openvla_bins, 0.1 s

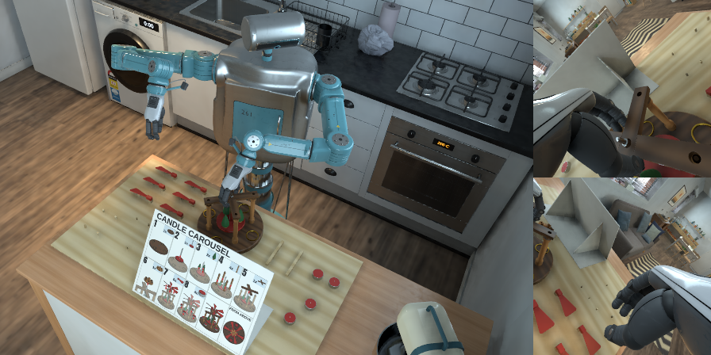R -383 -156 1623, -8 71 70, -23 67 -70, 23, tips 15 27 124, 24 66 125, 6 66 126. L -124 69 1595, -8 70 71, 51 -58 64, 45, tips 15 -16 124, 23 -75 125, 7 -76 125. Base. Camera 2264, 8 -71 -70

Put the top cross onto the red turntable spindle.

128 128 128 128 128 128 63 128 128 128 128 128 128 128 128 128 128 129 129 128 128 128 80 128 128 128 128 128 128 128 128 128 128 128 128
